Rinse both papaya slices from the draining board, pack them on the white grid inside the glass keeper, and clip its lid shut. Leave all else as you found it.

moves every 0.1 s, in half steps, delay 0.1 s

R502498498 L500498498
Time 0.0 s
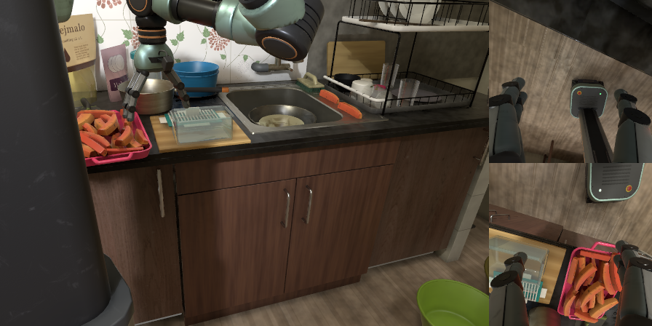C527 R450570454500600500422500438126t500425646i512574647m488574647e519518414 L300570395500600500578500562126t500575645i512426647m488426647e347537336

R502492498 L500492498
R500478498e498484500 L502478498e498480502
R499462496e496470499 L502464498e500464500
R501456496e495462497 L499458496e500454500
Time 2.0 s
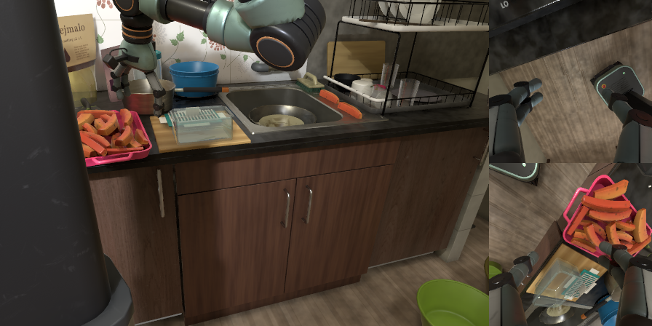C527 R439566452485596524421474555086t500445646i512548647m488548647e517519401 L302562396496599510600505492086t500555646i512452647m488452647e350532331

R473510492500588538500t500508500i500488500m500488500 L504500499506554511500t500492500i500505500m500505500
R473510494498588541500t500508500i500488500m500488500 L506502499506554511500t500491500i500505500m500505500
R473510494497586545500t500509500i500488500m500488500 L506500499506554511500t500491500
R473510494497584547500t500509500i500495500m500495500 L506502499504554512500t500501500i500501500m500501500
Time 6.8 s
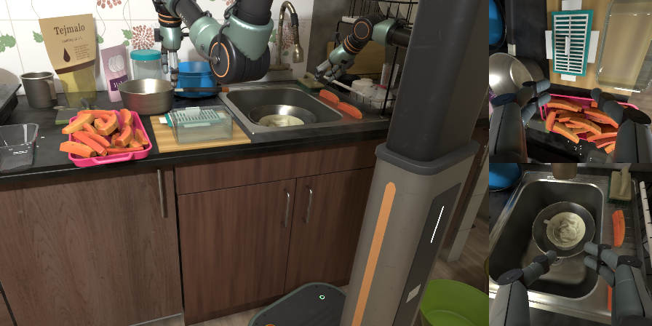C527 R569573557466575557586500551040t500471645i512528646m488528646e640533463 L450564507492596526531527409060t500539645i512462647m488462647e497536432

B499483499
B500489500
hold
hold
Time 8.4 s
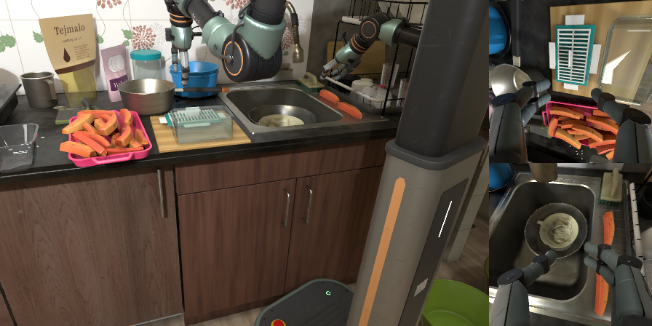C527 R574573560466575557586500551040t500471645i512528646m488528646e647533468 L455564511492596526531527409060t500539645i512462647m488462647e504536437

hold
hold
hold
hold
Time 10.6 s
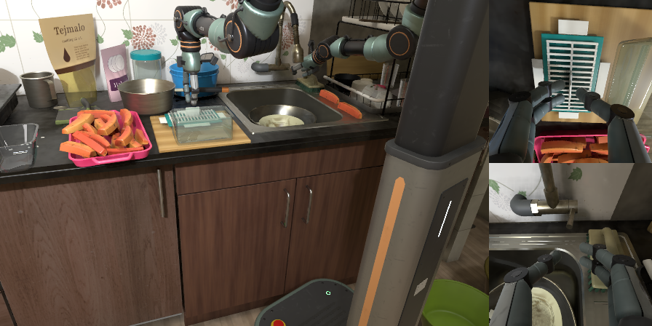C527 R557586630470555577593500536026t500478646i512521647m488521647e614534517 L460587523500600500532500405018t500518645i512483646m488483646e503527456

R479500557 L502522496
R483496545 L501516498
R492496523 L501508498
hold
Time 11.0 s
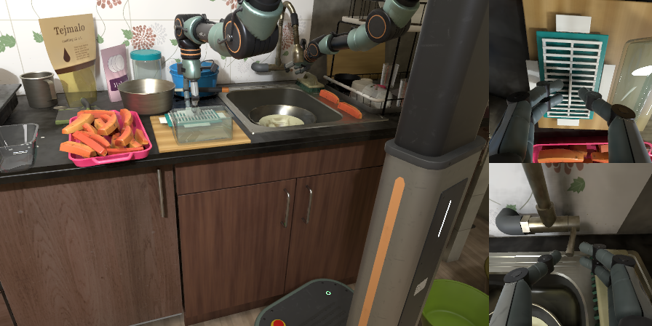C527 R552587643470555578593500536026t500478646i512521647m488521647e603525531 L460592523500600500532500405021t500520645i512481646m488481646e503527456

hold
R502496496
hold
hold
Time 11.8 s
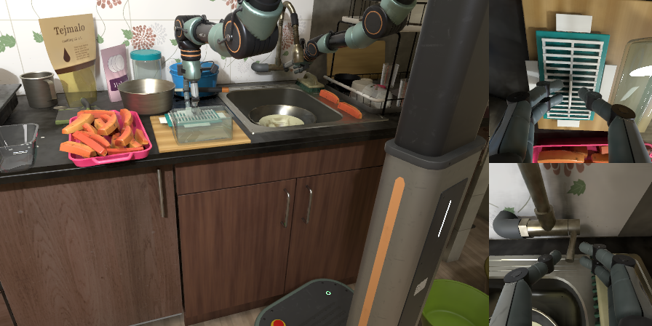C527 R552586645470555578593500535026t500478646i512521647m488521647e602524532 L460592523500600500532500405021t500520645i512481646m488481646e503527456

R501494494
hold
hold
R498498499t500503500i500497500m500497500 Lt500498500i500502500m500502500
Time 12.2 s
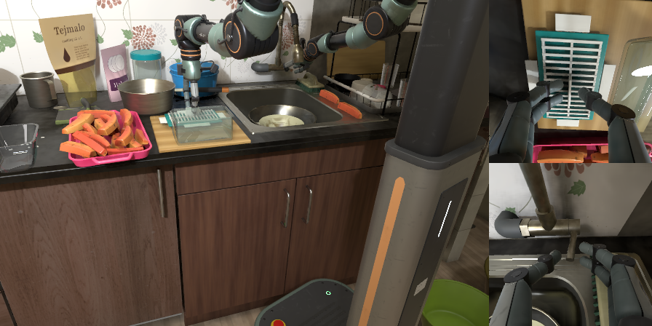C527 R552586644470555578594500535026t500478646i512521647m488521647e603525531 L460592523500600500532500405021t500520645i512481646m488481646e503527455

R497498501t500505500i500494500m500494500 L500498500t500495500i500504500m500504500
R497498501t500505500
Rt500505500i500494500m500494500 Lt500495500i500504500m500504500
Rt500505500i500494500m500494500 Lt500495500i500504500m500504500
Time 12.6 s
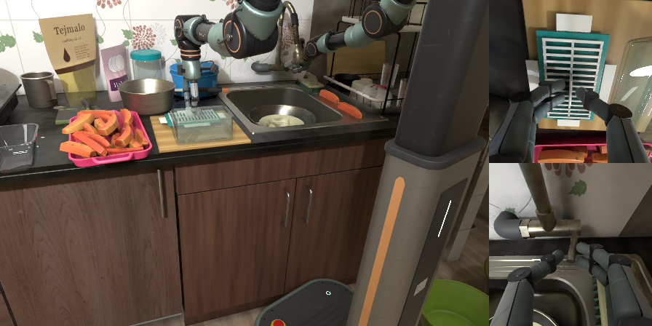C527 R551586645470555578593500535017t500482646i512516647m488516647e602524532 L460592523500600500532500405014t500516645i512485646m488485646e503527456

Rt500505500i500494500m500494500 Lt500495500i500504500m500504500
Rt500505500i500494500m500494500 Lt500495500i500504500m500504500
Rt500505500i500499500m500494500 Lt500495500i500504500m500504500
Rt500501500i500499499m500494500 Lt500495500i500504500m500504500
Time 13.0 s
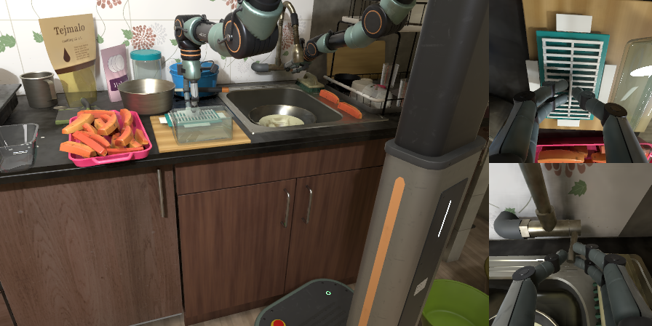C527 R551586645470555578593500535006t500487646i512511648m488510647e602524532 L460592523500600500532500405004t500510645i512489646m488489646e503527456

Rt500504498i500495498m500497498 L501498498t500498500i500505500m500504500
Rt500510495i500489496m500493496 Lt500497498i500502499m500502499
Rt500513494i500488495m500492495 Lt500491495i500506497m500507497
Lt500484492i500511495m500511495
Lt500484491i500512494m500512494
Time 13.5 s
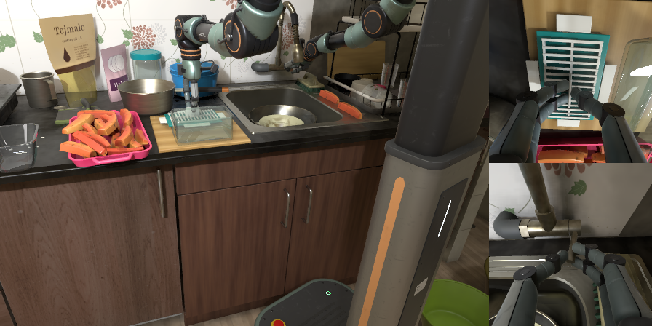C527 R551586645470555578594500535003t500489645i512511647m488507646e601524532 L460592523500600500532500405000t500508645i512491646m488491646e503527456

R500494496 L502492496t500484492
R499482497 L502470496
R498466499502498501500t500513494i500488495m500492496 L499446497i500512495m500512495
R498454504506498501500t500515493i500487495m500490496 L499424497
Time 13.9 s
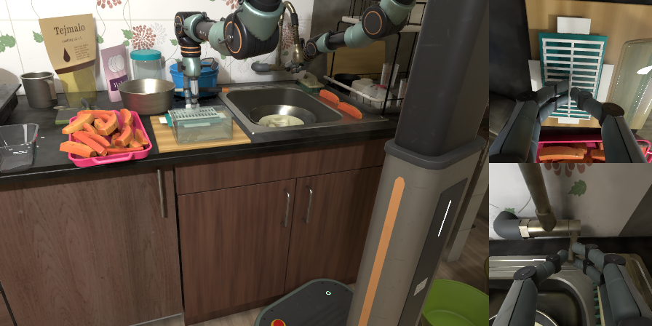C527 R551586645470555578594500535003t500489645i512511647m488508646e602524532 L460588523500600500532500405000t500507645i512491646m488491646e503528456

R496450507508500502500t500516492i500486494m500489495 L503416490
R496456512508500502500t500517492m500488495 L511432467
R495460518508500502500t500516492 L518460441
R493462521510500503500 L526482418
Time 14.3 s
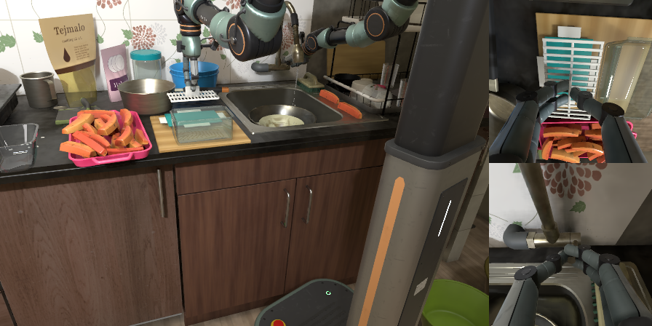C527 R551579646470552580593500536000t500490645i512499642m488508646e603525531 L461574520500600501532500405000t500507645i512491646m488491646e505528455

R492464523509498505500 L530494407
R495478513509498505500 L531502403
R500490504 L529504407
R501494503 L525502423
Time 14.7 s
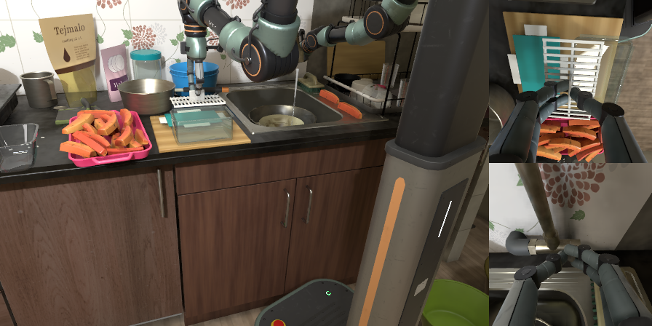C527 R550577647469550581594500535000t500490645i512499643m488507646e603524532 L468573501500600501532501405000t500507645i512491646m488491646e513536441

L520502441
L512500465
hold
hold
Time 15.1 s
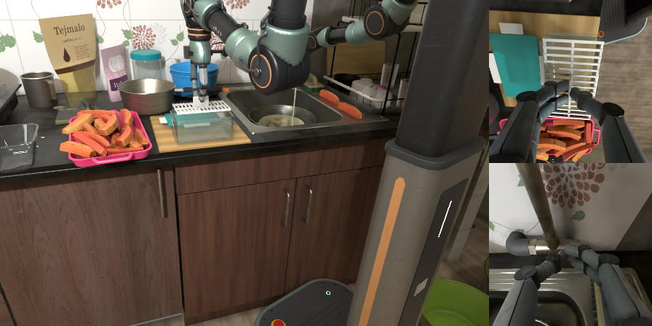C527 R550577647469550581594500535000t500490645i512500643m488508646e603524532 L471573491500600501532501405000t500507645i512491646m488491646e517539430

hold
hold
hold
hold
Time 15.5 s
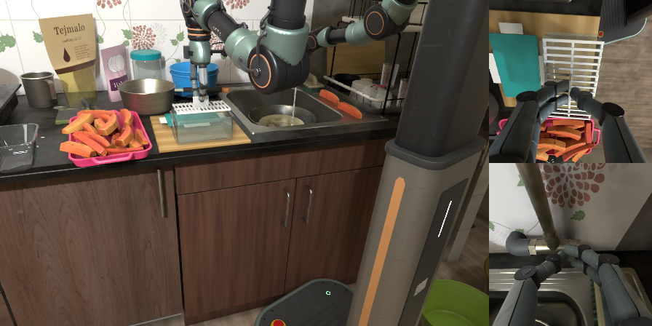C527 R550577647469550581594500535000t500490645i512500643m488508646e603524532 L471573491500600500532500405000t500507645i512491646m488491646e517539431

L503500499
hold
hold
hold
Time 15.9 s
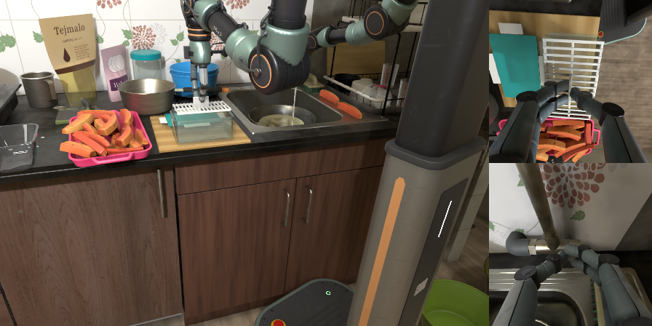C527 R550577647469550581594500535000t500490645i512500643m488508646e603524532 L471573491500600500532500405000t500507645i512491646m488491646e517539431

hold
L500498500
hold
hold
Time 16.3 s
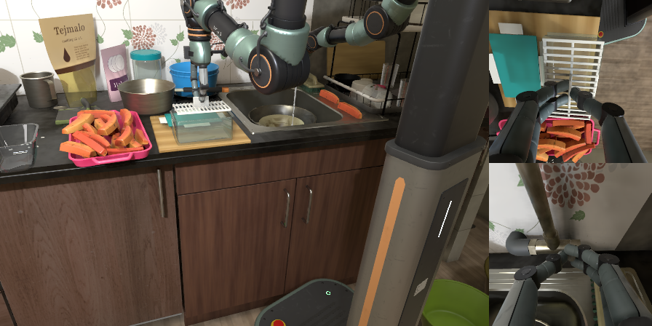C527 R550577647469550581594500535000t500490645i512500643m488508646e603524532 L471573491500600500532500405000t500507645i512491646m488491646e517539431

hold
hold
hold
Rt500514493i500498499m500490496
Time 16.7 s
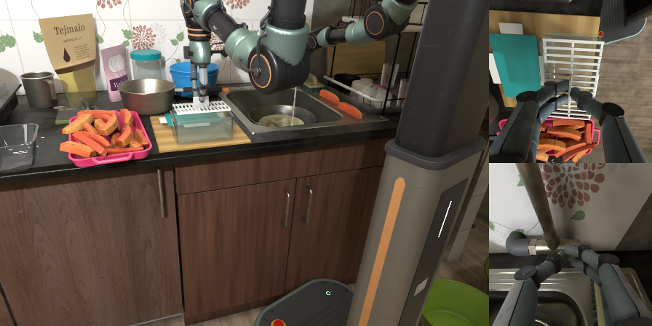C527 R550577647469550581594500535000t500490645i512500643m488508646e603524532 L471573491500600500532500405000t500507645i512491646m488491646e517539431

Rt500503497i500509502m500500499
Rt500488500i500521504m500514501
Rt500481500i500526503m500521501
Rt500480501i500527504m500521502
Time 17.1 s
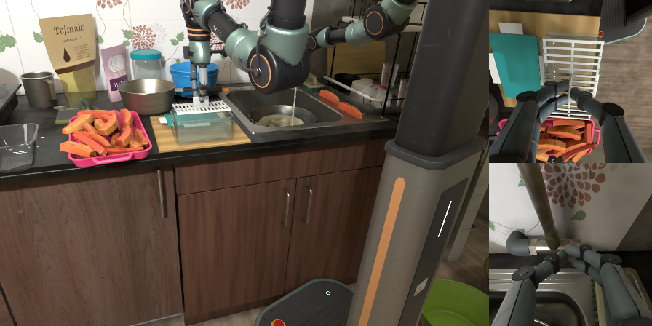C527 R550577648469549581593500536007t500485645i512506644m488513645e603524532 L471574491500600500532500405000t500507645i512491646m488491646e517539431

R502500496t500488500i500518501m500515500
Ri500508500m500506500
Rt500499500i500503500m500501500
hold
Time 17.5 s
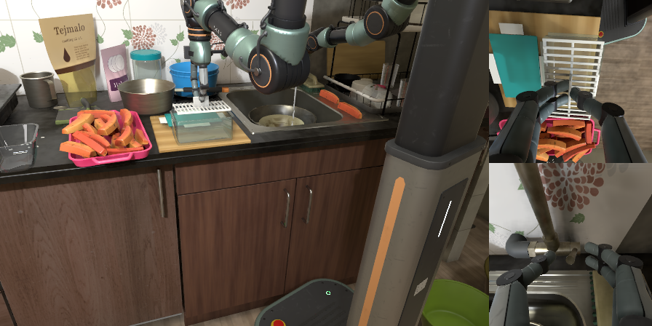C527 R550576648468548582593500536043t500470645i512529646m488530646e603524532 L471573491500600500532500405000t500507645i512491646m488491646e517539431

hold
R504498488 Lt500486493i500513494m500513494
R512500465
R522502442498500499500 L502504496
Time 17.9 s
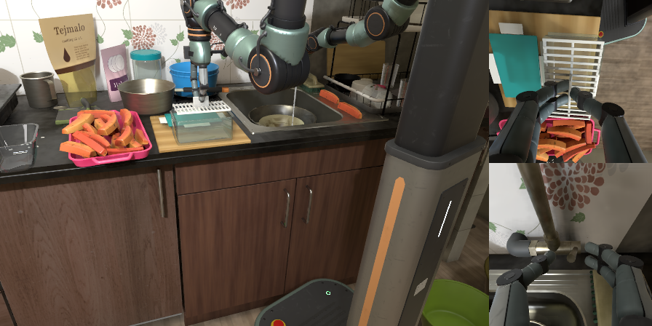C527 R550577647468548582593500536043t500469645i512529646m488529646e603525531 L471574491500600500532500405000t500507645i512491646m488491646e517539431

R530504423496500498500 L503522495
R537506411492502498500 L503540495
R544510405488502496500 L502548496
R548512401487502495500 L499552497
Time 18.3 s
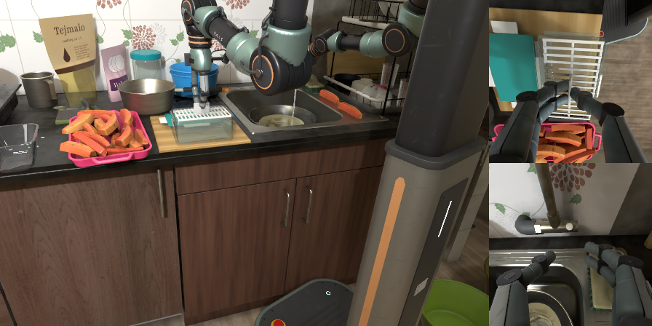C527 R557578630470552580594501535043t500469645i512529646m488529646e614534518 L471579491500600500532500405000t500507645i512491646m488491646e518540429

R547510403487502495500 L499550497
R548510401485502494500 L501546498
R548512401483502493500 L501540498
R549512404483502493500 L501528498
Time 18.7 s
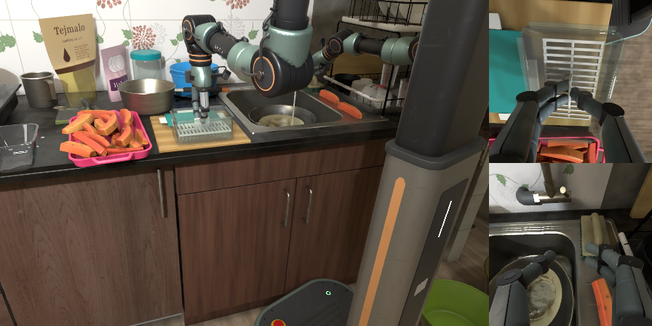C527 R567581610473561574594500534043t500469645i512529646m488529646e628538503 L471590491500600500532500405000t500507645i512491646m488491646e518540427

R550514402482502491500 L499514497
R552516403481502485500
R552518403478504481500
R550518407477504479500
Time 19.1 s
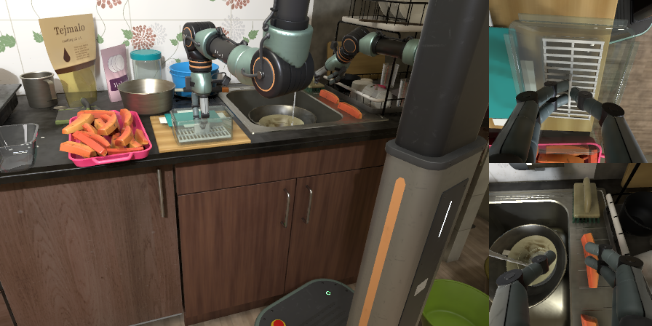C527 R578585590480572566594497533043t500469645i512529646m488529646e639538490 L471593491500600500532500405000t500507645i512491646m488491646e518540427

R551520405475504475500
R552522408473504470500
R551522409471504469500
R546522418475504471500
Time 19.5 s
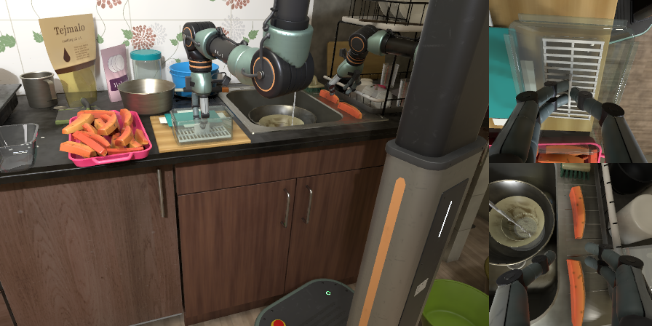C527 R589589570496585552594485531043t500469645i512529646m488529646e643536480 L471593491500600500532500405000t500507645i512491646m488491646e518540427

R536518437479502475500
R524512456486502484500
R512504477
R504500493496500498500
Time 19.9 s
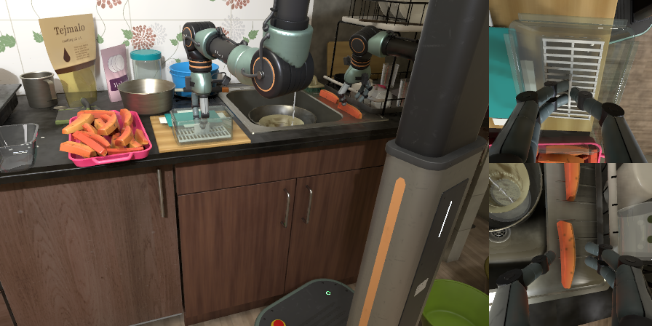C527 R596593558510591541591475532043t500469645i512529646m488529646e641536473 L471593491500600500532500405000t500507645i512491646m488491646e518540427

R500498500498500499500
hold
R501500498
L501498498
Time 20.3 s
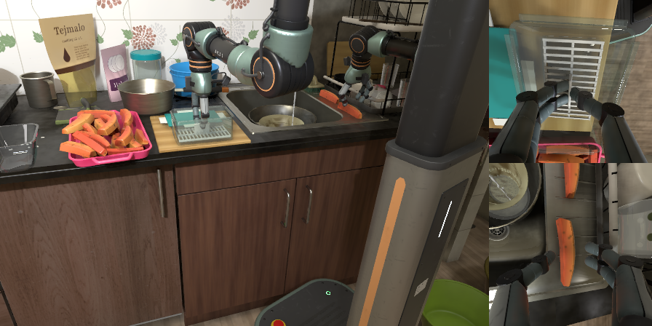C527 R596593558511591540591475533043t500469645i512529646m488529646e641536473 L471593491500600500532500405000t500507645i512491646m488491646e518540427

hold
hold
hold
hold
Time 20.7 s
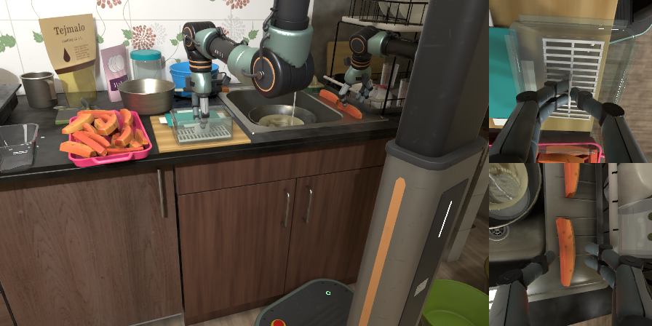C527 R596593558511591540591475533043t500469645i512529646m488529646e641536473 L471593491500600500532500405000t500507645i512491646m488491646e518540427

hold
hold
hold
hold
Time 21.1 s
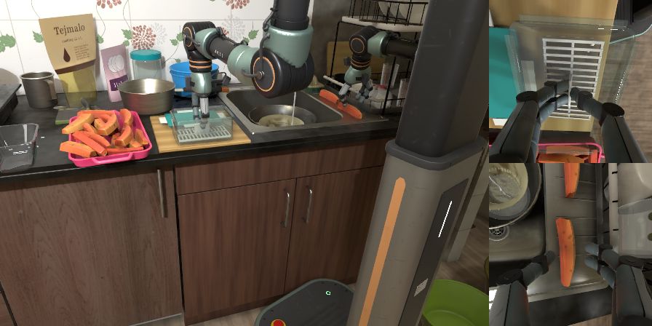C527 R596593558511591540591475533043t500469645i512529646m488529646e641536473 L471593491500600500532500405000t500507645i512491646m488491646e518540427

hold
hold
hold
hold
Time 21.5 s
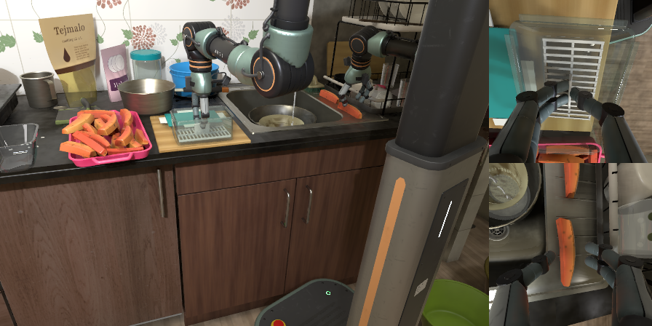C527 R596593558511591540591475533043t500469645i512529646m488529646e641536473 L471593491500600500532500405000t500507645i512491646m488491646e518540427

hold
R503504499499500506500 Lt500490496i500510496m500510496
R503508499495502513500 L501494498t500496499i500503499m500503499
R504512500493504517500 L501474498t500501500i500499500m500499500
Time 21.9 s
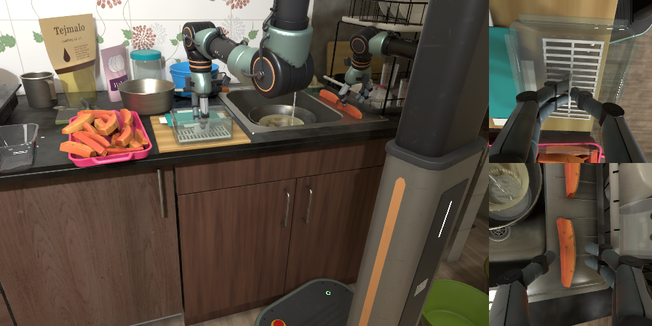C527 R596594558508592539592478533043t500469645i512529646m488529646e642536473 L471593491500600500532500405000t500507645i512491646m488491646e518540427

R504512500495504518500 L501450498t500502500i500498500m500498500
R504514500497502514500 L500430500t500502500i500497500m500497500
R503514499497500510500 L495424502504500502500t500501499
R501514498497500505500 L470424509519498508500t500501499
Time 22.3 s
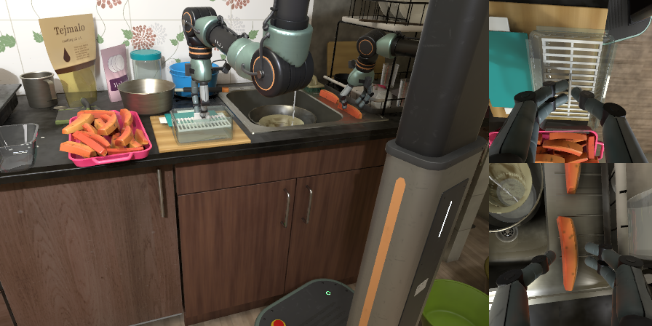C527 R597597558499593536594489531043t500469645i512529646m488529646e650534478 L471582491500600501532501405004t500510645i512489646m488489646e518540428

R501512498498500504500 L444432515533498511500t500503500i500500499m500500499
R498510499499500506500 L429436519543498514500i500501500m500501500
R499508497498500508500 L428440520544498515500i500500501m500500501
L443450517539498512500i500499501m500499501
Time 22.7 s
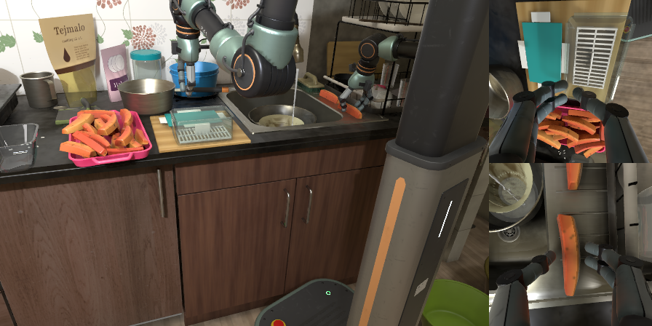C527 R597600558495594534595493531043t500469645i512529646m488529646e651533479 L459568495491597524532526409007t500512645i512488646m488488646e509540422

L461466513528498508500t500501500
R503498499 L480480507515498506500
hold
L501498498502500501500
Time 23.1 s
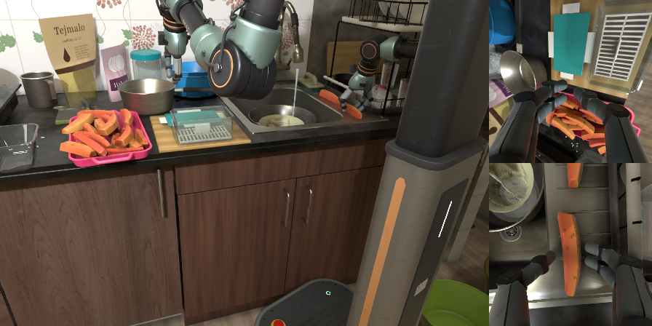C527 R597600558494594534595495531043t500469645i512529646m488529646e653532480 L452562498485591539531542415009t500513645i512487647m488487647e499538412

hold
hold
hold
hold
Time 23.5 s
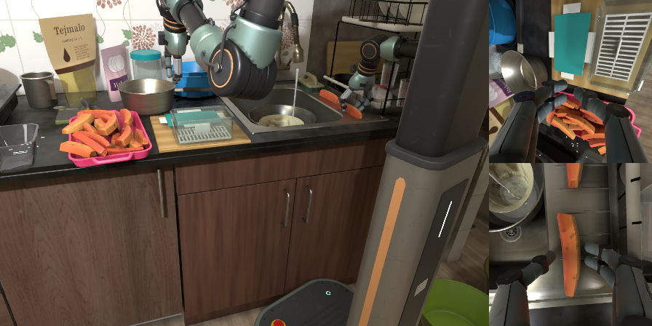C527 R597600558494594534595495531043t500469645i512529646m488529646e653532480 L452562498485591540531542415009t500513645i512487647m488487647e499538412

R500500500
R500502500
hold
hold
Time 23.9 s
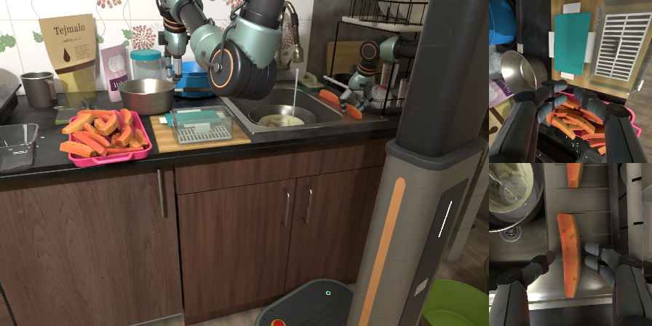C527 R597601558494594534595495531043t500469645i512529646m488529646e653532480 L452562498485591540531542415009t500513645i512487647m488487647e499538412

hold
Rt500505500i500495500m500495500
hold
hold
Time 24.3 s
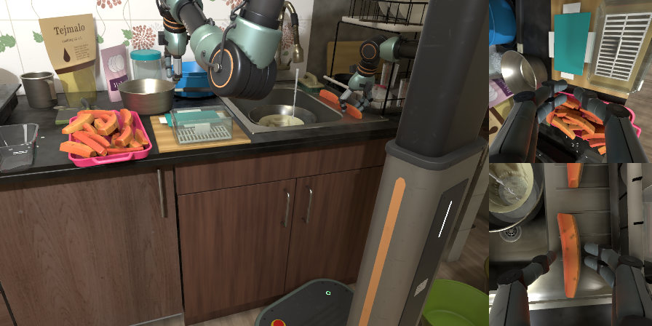C527 R597601558494594534595495531039t500472645i512527646m488527646e653532480 L452562498485591540531542415009t500513645i512487647m488487647e499538412

Rt500505500i500495500m500495500
Rt500504500i500496500m500495500
Rt500504500i500496500
Rt500504500i500496500m500495500
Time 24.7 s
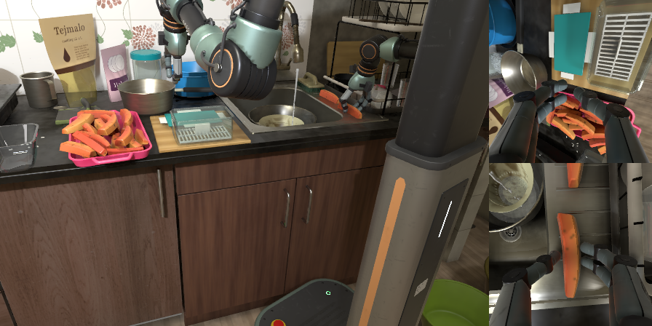C527 R597601558494594534595495531028t500477645i512522646m488522646e653532480 L452562498485591540531542415009t500513645i512487647m488487647e499538412

Rt500504500i500496500m500495500
Rt500504500i500496500m500495500
Rt500501500i500500501m500499500
Rt500503499i500498499m500498499
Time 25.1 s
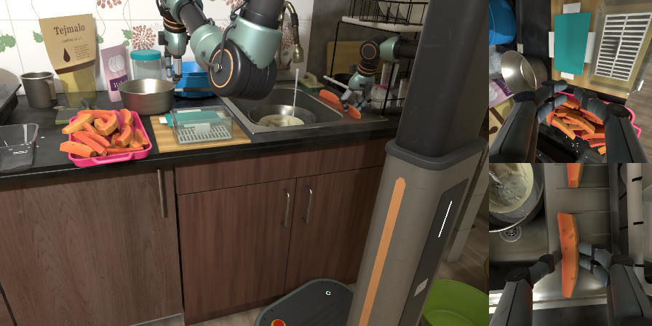C527 R597600558494594534595495531022t500480646i512519647m488519647e653532480 L452562498485591540531542415009t500513645i512487647m488487647e499538412

Rt500506497i500496498m500495498
Rt500508497i500494498m500494498
Rm500494498
hold
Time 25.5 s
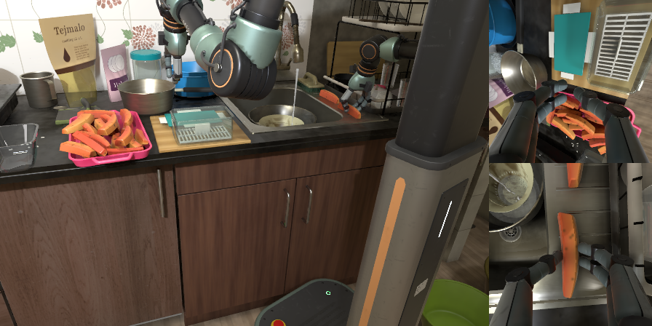C527 R597601558494594534595495531020t500481645i512518646m488518646e653532480 L452562498485591540531542415009t500513645i512487647m488487647e499538412

hold
hold
hold
hold
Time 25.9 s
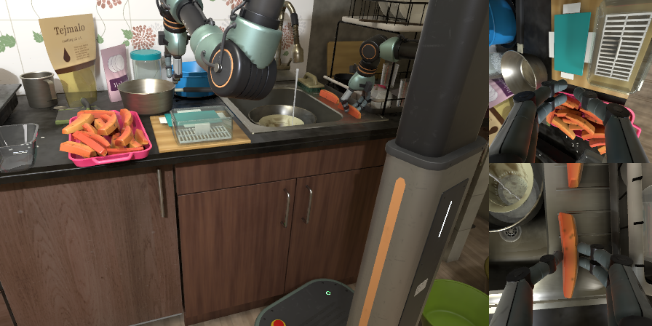C527 R597601558494594534595495531019t500482645i512517646m488517646e653532480 L452562498485591540531542415009t500513645i512487647m488487647e499538412

hold
hold
hold
hold
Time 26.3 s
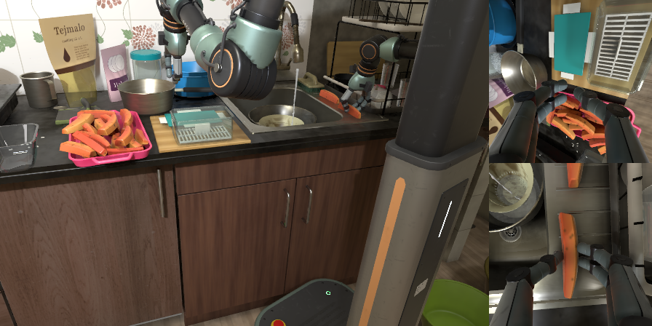C527 R597601558494594534595495531018t500482645i512517646m488517646e653532480 L452562498485591540531542415009t500513645i512487647m488487647e499538412

hold
hold
hold
hold
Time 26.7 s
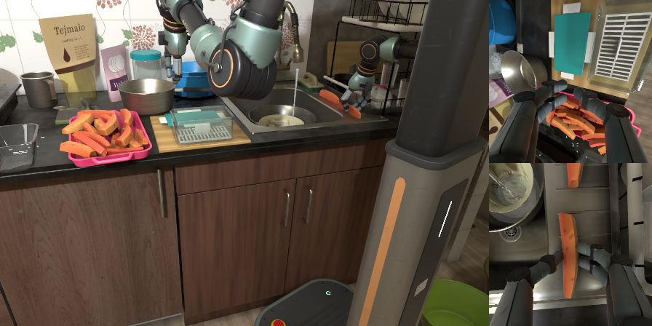C527 R597601558494594534595495531018t500482645i512517646m488517646e653532480 L452562498485591540531542415009t500513645i512487647m488487647e499538412

hold
hold
hold
hold
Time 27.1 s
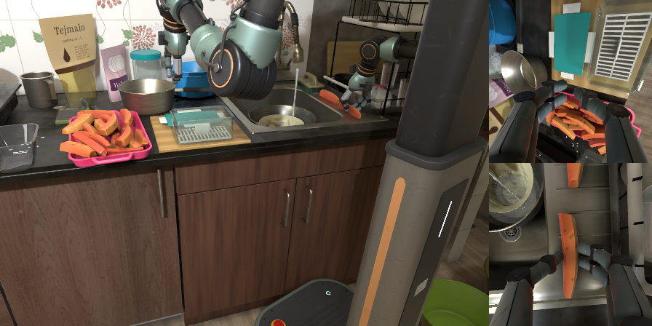C527 R597601558494594534595495531018t500482645i512517646m488517646e653532480 L452562498485591540531542415009t500513645i512487647m488487647e499538412

hold
hold
hold
hold
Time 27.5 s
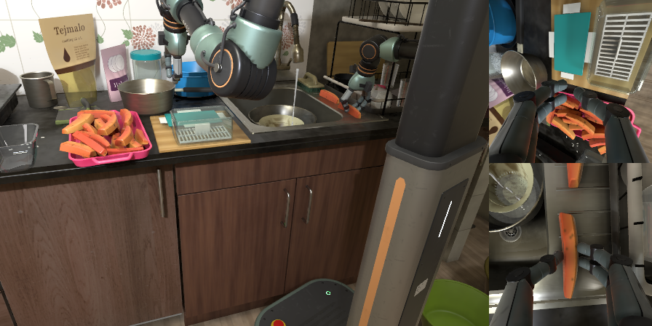C527 R597601558494594534595495531018t500482645i512517646m488517646e653532480 L452562498485591540531542415009t500513645i512487647m488487647e499538412

R495482497503498504500
R488470493510492507500
R472470485521482516500
R457478479531472523500
